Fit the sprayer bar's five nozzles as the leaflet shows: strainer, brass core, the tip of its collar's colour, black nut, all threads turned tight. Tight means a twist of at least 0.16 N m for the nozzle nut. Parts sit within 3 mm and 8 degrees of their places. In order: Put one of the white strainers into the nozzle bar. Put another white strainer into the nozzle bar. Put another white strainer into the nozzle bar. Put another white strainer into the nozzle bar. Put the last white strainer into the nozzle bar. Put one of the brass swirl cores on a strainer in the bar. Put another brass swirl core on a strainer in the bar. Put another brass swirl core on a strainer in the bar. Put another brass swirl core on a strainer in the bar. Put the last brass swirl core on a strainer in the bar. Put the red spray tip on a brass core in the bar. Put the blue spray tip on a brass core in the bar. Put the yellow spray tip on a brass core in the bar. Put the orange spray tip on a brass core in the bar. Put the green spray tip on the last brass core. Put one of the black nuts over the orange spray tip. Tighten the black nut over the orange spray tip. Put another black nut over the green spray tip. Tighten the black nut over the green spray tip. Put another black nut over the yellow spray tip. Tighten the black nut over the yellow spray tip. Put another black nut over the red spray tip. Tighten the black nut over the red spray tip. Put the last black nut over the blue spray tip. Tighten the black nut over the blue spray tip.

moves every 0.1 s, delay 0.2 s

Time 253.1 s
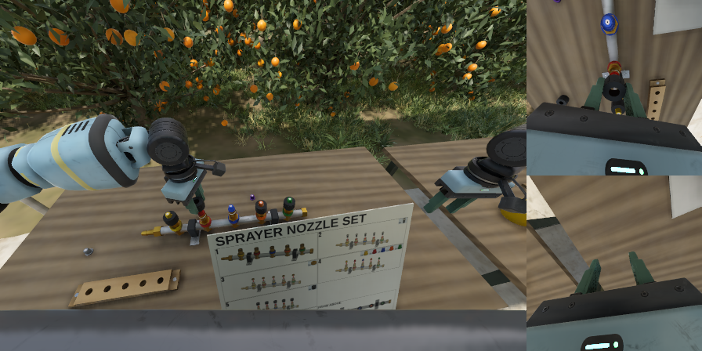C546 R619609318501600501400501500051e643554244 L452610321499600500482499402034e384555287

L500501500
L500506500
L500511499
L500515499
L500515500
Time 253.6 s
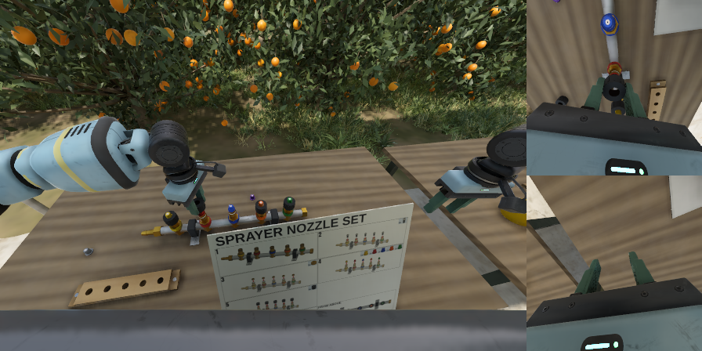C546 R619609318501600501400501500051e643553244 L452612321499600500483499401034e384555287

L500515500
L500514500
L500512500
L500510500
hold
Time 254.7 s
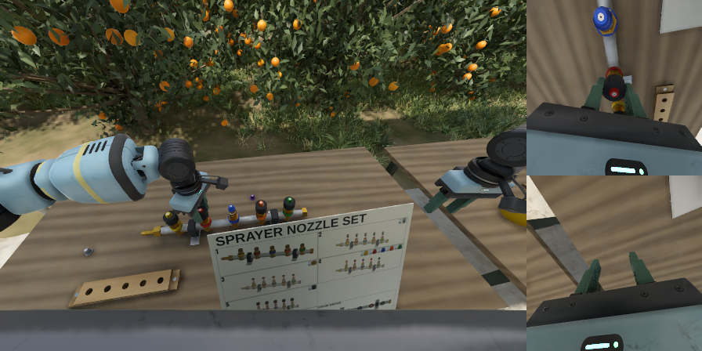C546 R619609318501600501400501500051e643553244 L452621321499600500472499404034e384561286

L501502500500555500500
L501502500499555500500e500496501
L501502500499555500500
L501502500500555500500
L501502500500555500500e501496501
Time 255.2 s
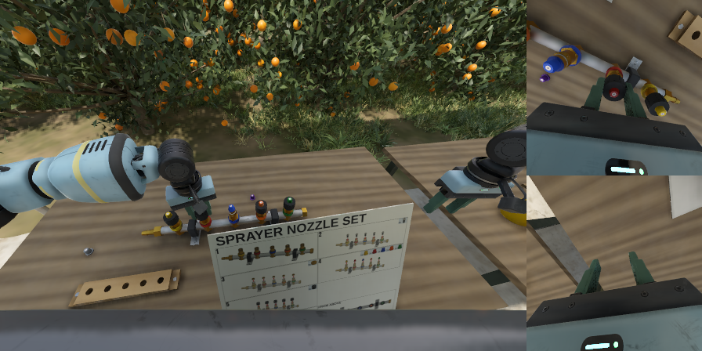C546 R619609318501600501400501500051e643554244 L452621321499600500404499471034e384559287

L501502500499555500500
L501502500500555500500
L501502500500555500500
L501502500500555500500e501496501
L501502500500555501500
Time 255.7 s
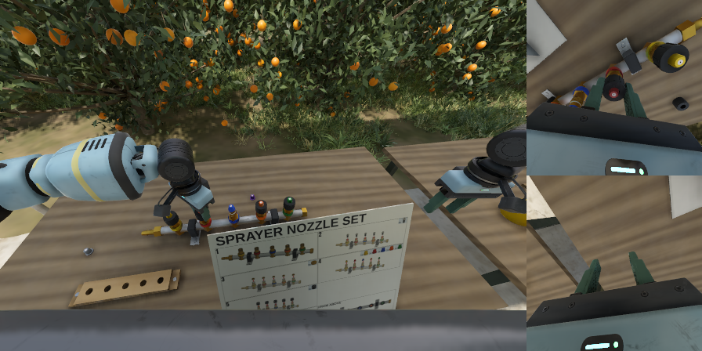C546 R619609318501600501400501500051e643554244 L452621321500600500424500565034e384557287

L501502500500555501500
L501502500500555500500
L501501500500555500500
L501501500500555500500e501496501
L501501499500555500500
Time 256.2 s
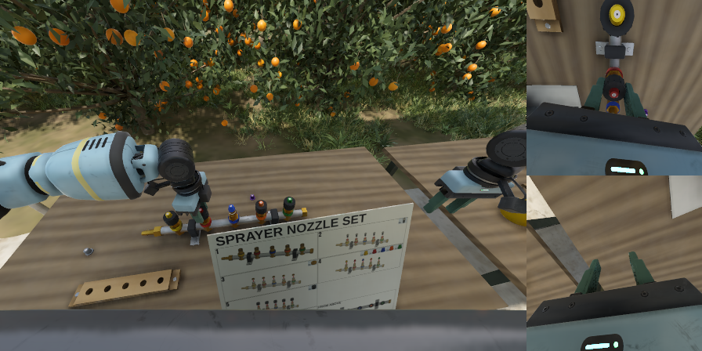C546 R619609318501600501400501500051e643554244 L452621321499600500514500599034e384556287

L501501499500555500500
L501501499500555500500
L501501499500555500500e501496501
L501501499500555500500
L501501499500555500500
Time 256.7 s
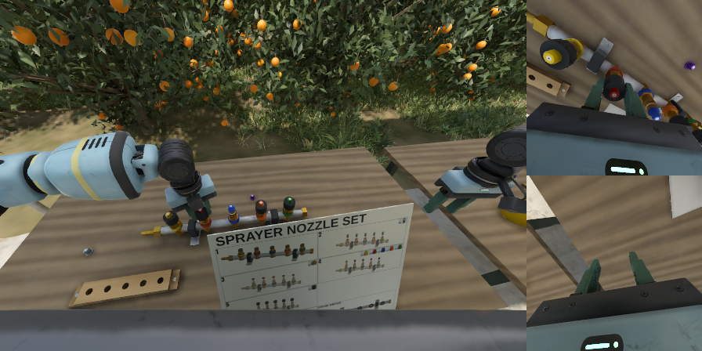C546 R619609318501600501400501500051e643554244 L452622321499600500591500542034e385555287

L501501499500555500500
L501501499500553500500e501497501
L501501499500545500500
L501501499500535501500
L501501499500521501500
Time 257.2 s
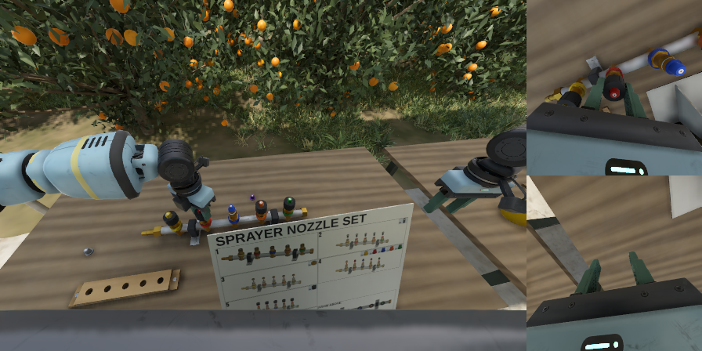C546 R619609318501600501400501500051e643553244 L452622321500600500584500446034e385553287

hold
hold
hold
L500500500500500500500
hold
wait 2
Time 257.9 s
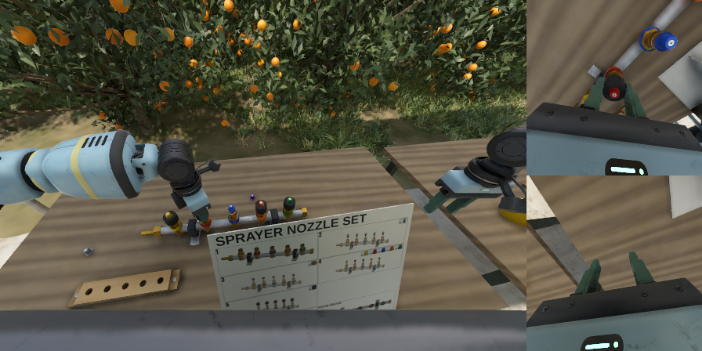C546 R619609318501600501400501500051e643553244 L452622321500600500562500421034e385553287

L501500500500500500511
hold
L500500500
hold
L499500500500491500500
L500501500500471500500
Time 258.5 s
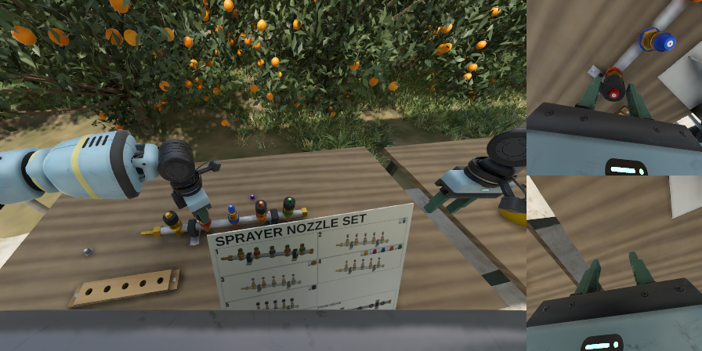C546 R619609318501600501400501500051e643553244 L452621321500600500562500421045e385553287

L500501499500453500500
L500501499500446500500e501501500
L500501500500445500500
L501500501500446500500
L500501500500446500500e500502501
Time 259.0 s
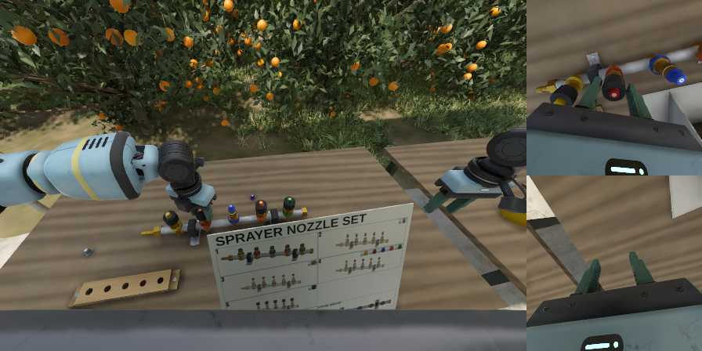C546 R619609318501600501400501500051e643554244 L452622321499600500598501478045e385554287

L500500500500445500500
L500500500500445500500
L500499500500446500500e500501499
L500500500500446500500
L500500500500445500500
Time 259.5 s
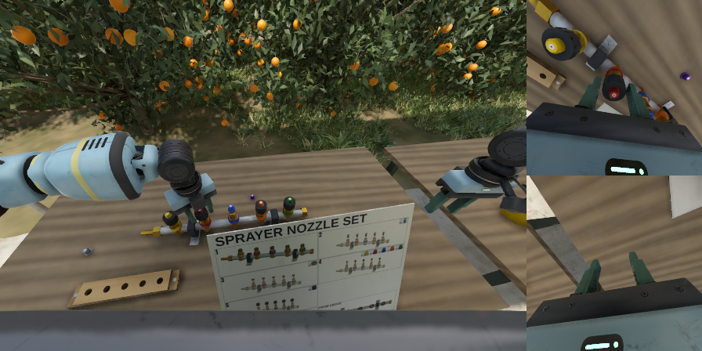C546 R619609318501600501400501500051e643553244 L452622321500600500570501571045e385555287

L500501500500445500500e500503500
L500500500500445500500
L500500500500446500500
L500500500500446500500e500501500
L500500500500445500500
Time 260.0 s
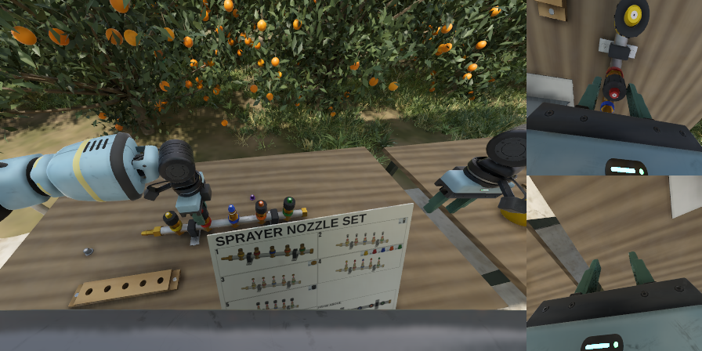C546 R619609318501600501400501500051e643553244 L452622321499600500477500597045e384557287

L500500500500445500500
L500500499500445500500e500503500
L500500500500445500500
L500500500500446500500
L500500500500446500500e500501499
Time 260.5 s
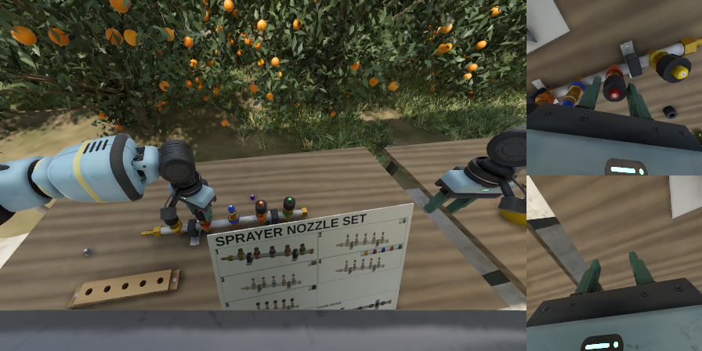C546 R619609318501600501400501500051e643553244 L452622321499600500409499542045e384558287

L500500500501449500500
L500500501501457500500
L500501500500469500500
L500499500500484500500
hold
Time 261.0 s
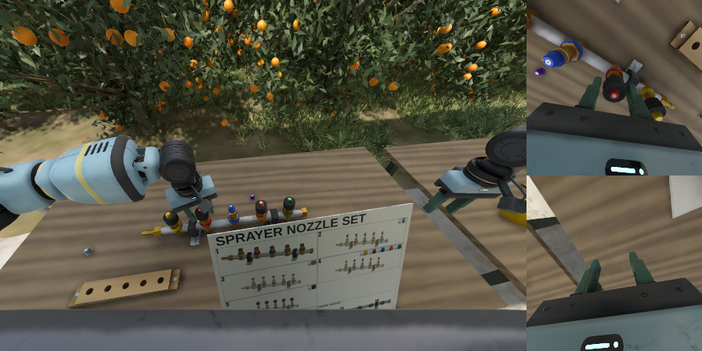C546 R619610318501600501400501500051e643554244 L452622321499600500415499447045e384560286

hold
hold
L500501500500500500479
hold
L500500500
hold
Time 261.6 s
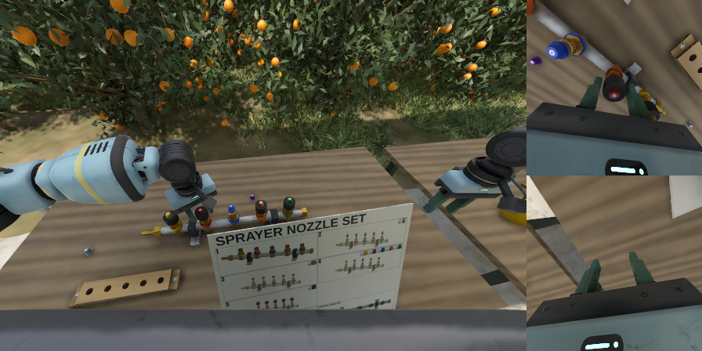C546 R619610318501600501400501500051e643554244 L452622321499600500420499440035e384560286

L500500500500509500500
L500500500500529500500e500496501
L500500500500546500500
L501500500499553500500
L501500500499555500500
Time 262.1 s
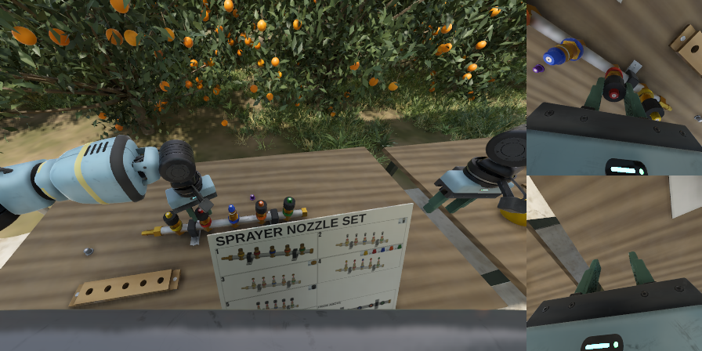C546 R619610318501600501400501500051e643554244 L452622321499600500410499456034e384560286

L501500500500555500500e501495501
L501500500500555500500
L501500500499555500500
L501500500499555500500
L501500500500555500500e501495502
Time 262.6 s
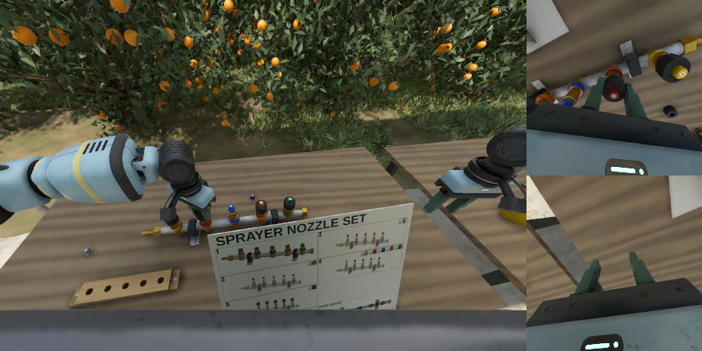C546 R619609318501600501400501500051e643553244 L452622321499600500414499552034e384558286

L501500500500555500500
L501500500500555500500
L502500500500555500500
L502500499500554500500e502496501
L502500499500554500500
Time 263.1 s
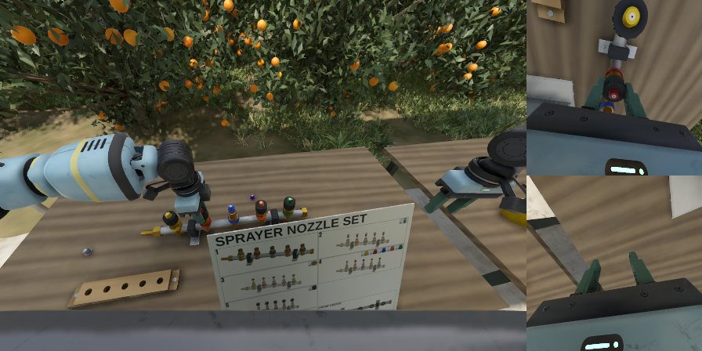C546 R619609317501600501400501500051e643553244 L452622321500600500499500600034e384556286

L501500499500555501500
L501500499500555501500
L501500499500555500500e502496502
L501500499500555500500
L501500499500555500500
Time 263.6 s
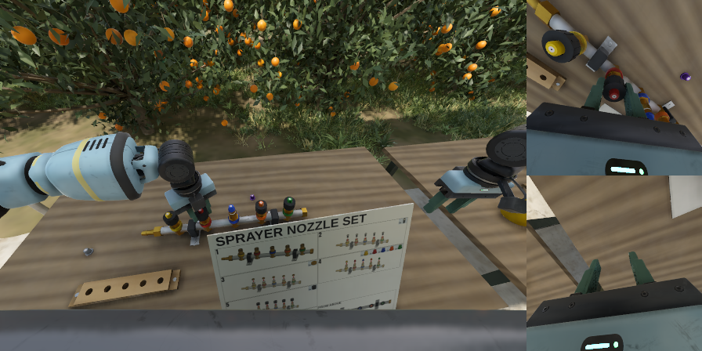C546 R619610318501600501400501500051e643554244 L452622321499600500584500555034e384556287

L501500499500555500500
L501500499500555501500e502496501
L501500499500551501500
L500500499500543500500
L500500499500531500500
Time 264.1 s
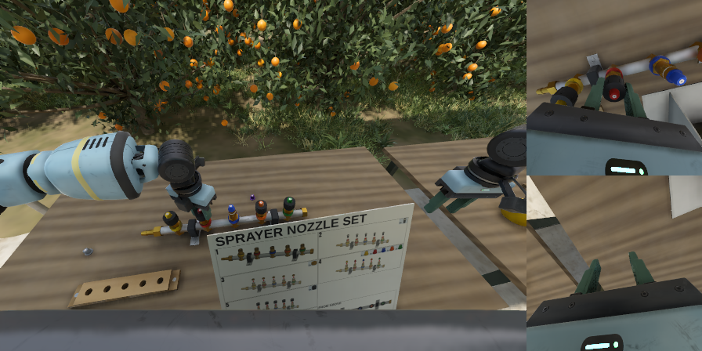C546 R619609318501600501400501500051e643553244 L452622321500600500591500458034e385554287

L500500499500516501500
hold
hold
L500500499500500500511
hold
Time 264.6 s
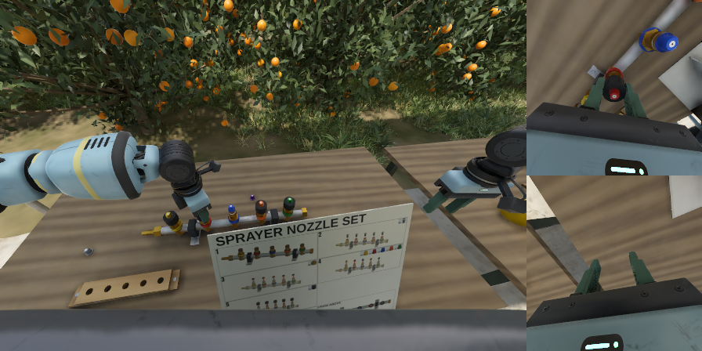C546 R619610318501600501400501500051e643554244 L452622321500600500562500421034e385554287

hold
hold
L500500500500498501500
L500500500500482501500
L500500500500460500500e500499501
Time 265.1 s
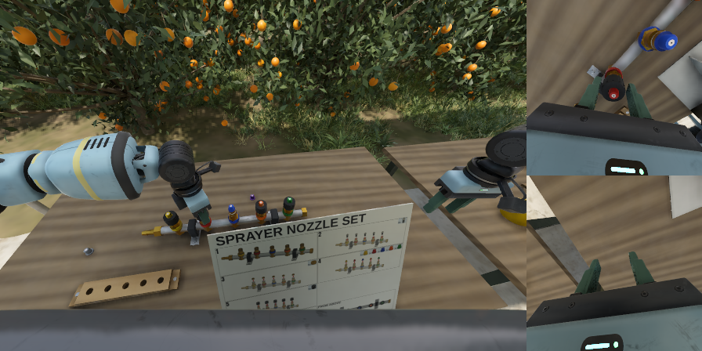C546 R619610318501600501400501500051e643554244 L452622321500600500562500421045e385554287

L500500500500448500500
L500500500500446500500
L500499501501446500500
L499500500500445500500e500500499
L500500500500445500500
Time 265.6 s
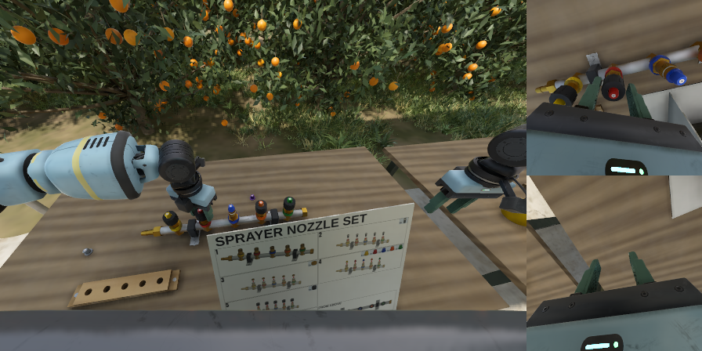C546 R619609317501600501400501500051e643553244 L452622321499600500598501478045e385554287

L500500501500445500500
L500501500500446500500
L500500500500446500500e500501500
L500500499500445500500
L500500500500445500500
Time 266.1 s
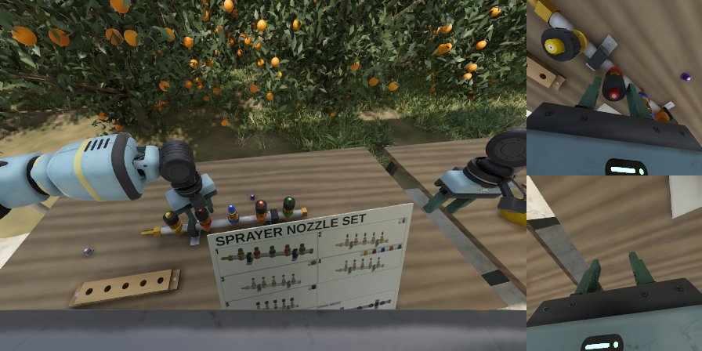C546 R619610318501600501400501500051e643554244 L452622321499600500570501571045e385556287

L500500500500446500500e500502500
L500500500500446500500
L500500500500445500500
L500500500500445500500e500502500
L500500500500445500500
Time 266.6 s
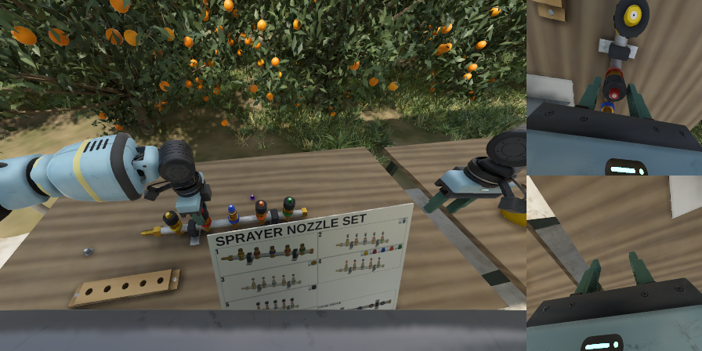C546 R619609318501600501400501500051e643553244 L452622321499600500478500597045e384557287

L501500500500446500500
L500500500500446500500e500502500
L500500500500445500500
L500500500500445500500
L500500500500446500500e500502499
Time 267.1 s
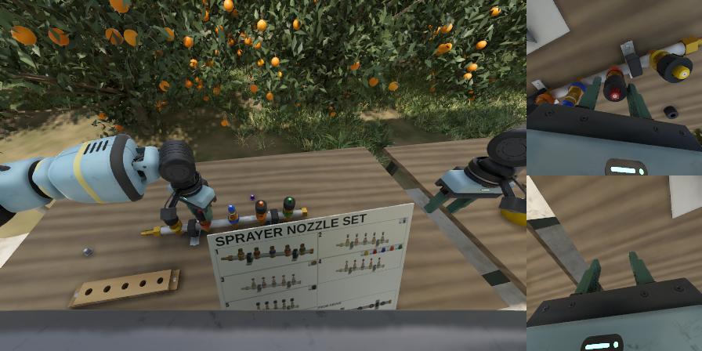C546 R619609318501600501400501500051e643553244 L452622321499600500406500533045e384558286

L500500500500453500500
L500500500500462500500
L500501500500477500500
L500500500501491500500
L500500500
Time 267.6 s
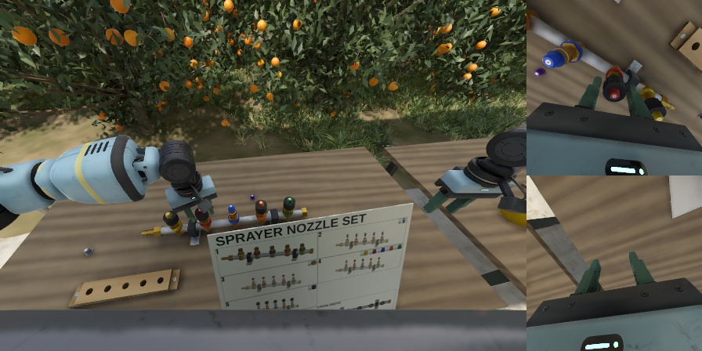C546 R619610318501600501400501500051e643554244 L452622321499600499415499447045e384560286

hold
L500500500499500500479
hold
hold
hold
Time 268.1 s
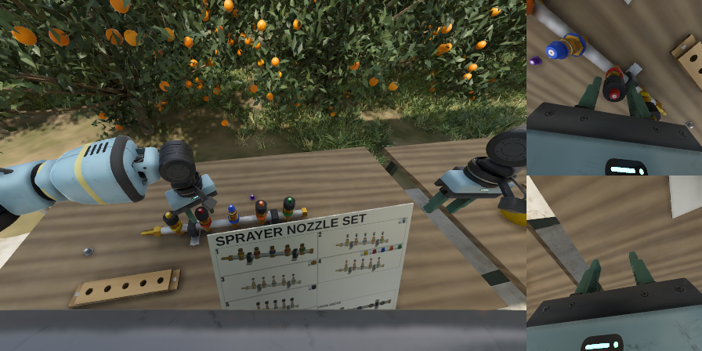C546 R619609318501600501400501500051e643554244 L452622321499600500420499440044e384560286

L500500500500502500500
L500500500500519500500
L500500500500540500500e500495501
L500500500500551500500
L501500500500554500500
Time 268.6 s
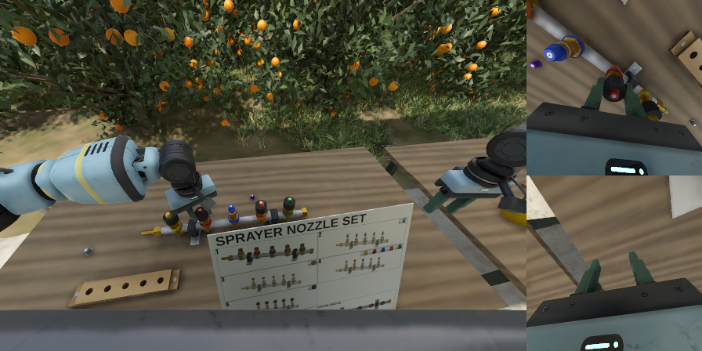C546 R619609318501600501400501500051e643554244 L452622321499600499414499449034e384560286

L501500500500555500500
L501500500500555500500e500495501
L501500500500555500500
L501500500500555500500
L501500500500554500500
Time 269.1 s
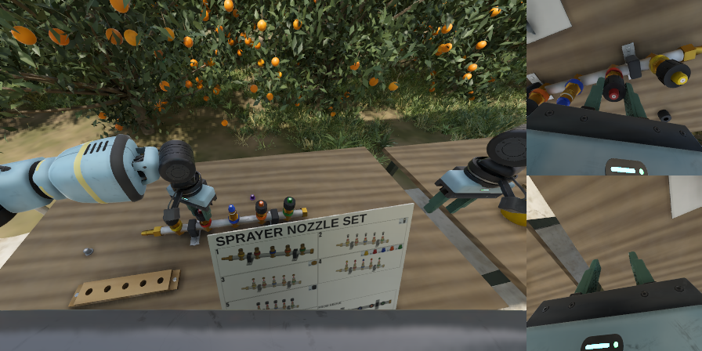C546 R619609318501600501400501500051e643553244 L452622321499600500410499543034e385558287

L501500500500554500500e501495501
L501500500500555500500
L501500500499555500500
L501500500499555500500
L502500499500555500500e501496501
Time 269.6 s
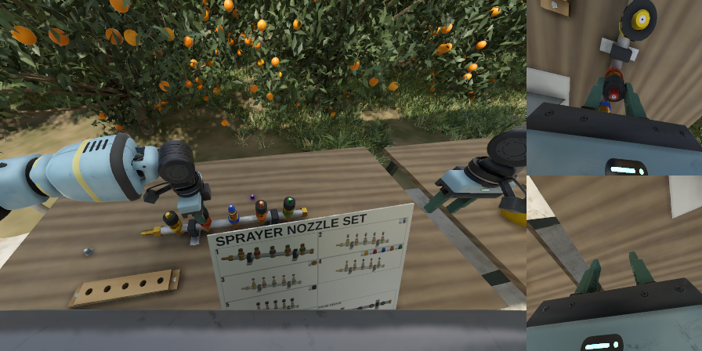C546 R619609318501600501400501500051e643553244 L452622321499600500488500599034e384556287

L501500499500555500500
L501500499499555500500
L501500499500554500500
L501500499500555500500e501496501
L501500499500555501500
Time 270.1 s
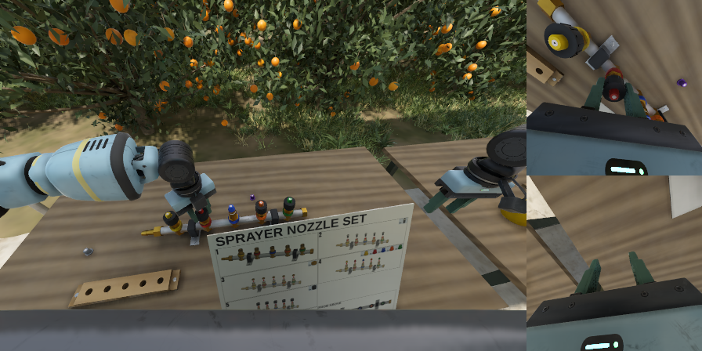C546 R619609318501600501400501500051e643553244 L452622321500600500578500563034e384556287

L501500499500555500500
L501500499500555500500
L501500499500554501500e501496501
L500500499500547501500
L500500499500538500500
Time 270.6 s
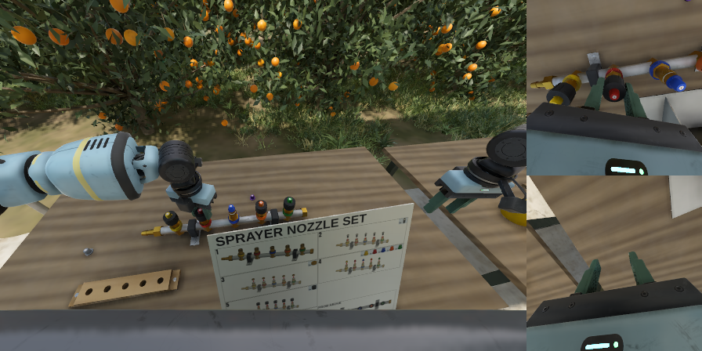C546 R619609318501600501400501500051e643553244 L452623321500600500597500477034e385555287

L500500499500523501500
L500500499500509501500
L500500499500502500500
hold
hold
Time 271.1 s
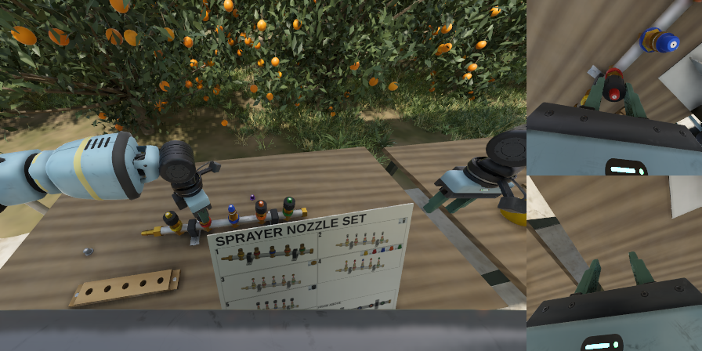C546 R619610318501600501400501500051e643554244 L452623321500600500562500422034e385554287

L500500499500500500511
hold
hold
hold
L500500500500498500500
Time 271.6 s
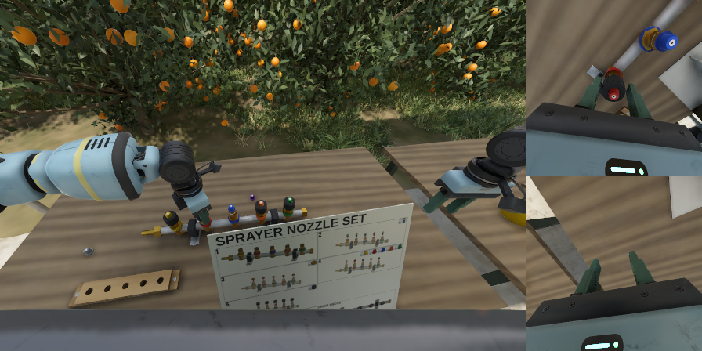C546 R619610318501600501400501500051e643554244 L452623321500600500561500421045e385554287

L500500500500481500500
L500500500500460500500e501499501
L500500500500448500500
L500499500500446500500
L500500500500446500500
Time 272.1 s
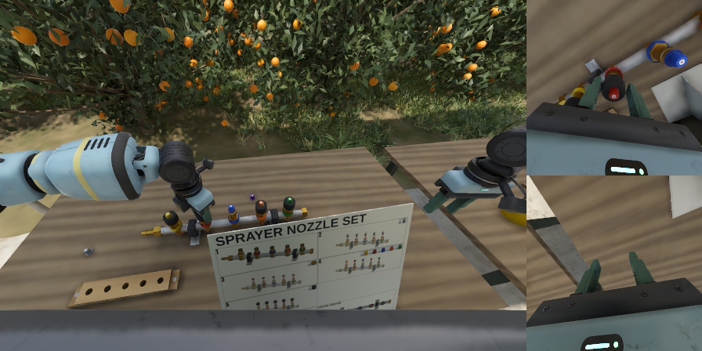C546 R619609318501600501400501500051e643553244 L452623321500600500587500450045e385554287

L500500501500445500500e501501500
L500500501500445500500
L500499500500445500500
L500501499500445500500e500502500
L500500500500446500500
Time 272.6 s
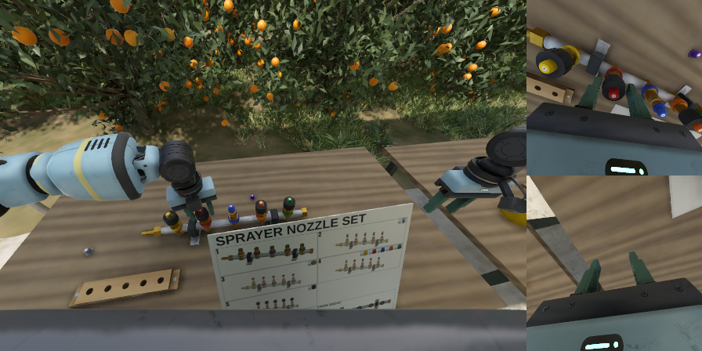C546 R619609318501600501400501500051e643554244 L452623322500600500593500538045e385555287

L500500500500446500500
L500500500500445500500e500502500
L500500500500445500500
L500500500500446500500
L500500500500446500500e500502500
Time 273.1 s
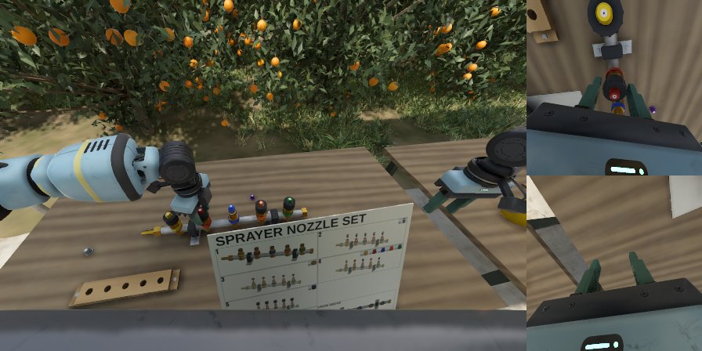C546 R619610318501600501400501500051e643553244 L452623321500600500507500600045e384557287

L500500500500445500500
L500500500500445500500
L500500500500445500500e500502500
L500500500500446500500
L500500500500446500500
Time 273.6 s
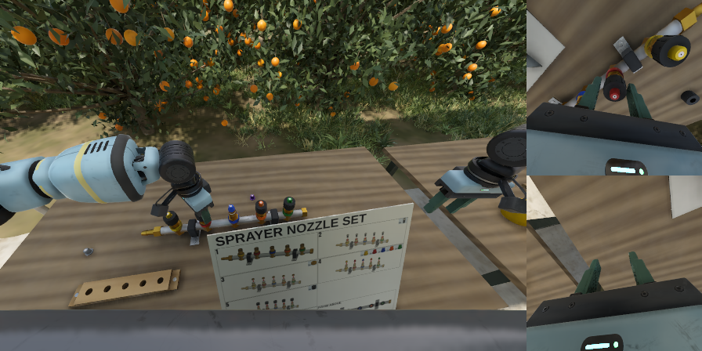C546 R619609318501600501400501500051e643553244 L452623321499600500420500559045e384558287

L500500500500445500500e499502499
L500500500500446500500
L500500500500453500500
L500501500500462500500
L500500501501477500500
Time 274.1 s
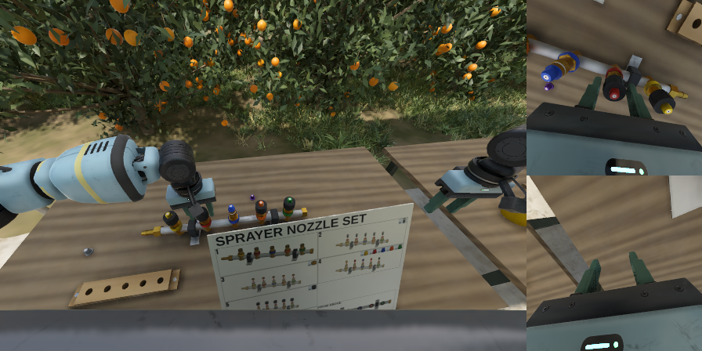C546 R619609318501600501400501500051e643553244 L452622321499600500404499473045e384559286

L500500500500491500500
hold
L500500500500500500500
L500500500500500500479
hold
hold
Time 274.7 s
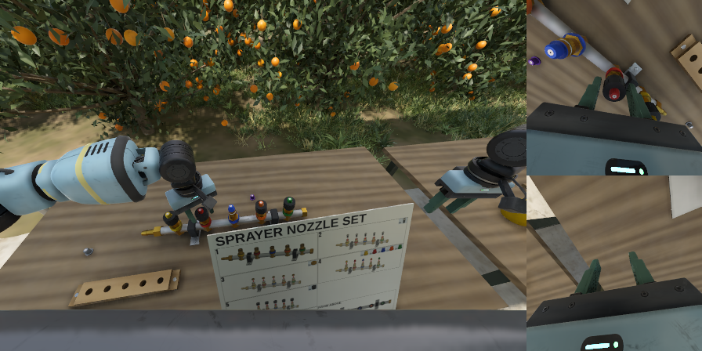C546 R619609318501600501400501500051e643553244 L452622321499600500420499440045e384561286

hold
L501500500500502500500
L501500500500518500500e500495501
L501500500500539500500
L501500500500550500500
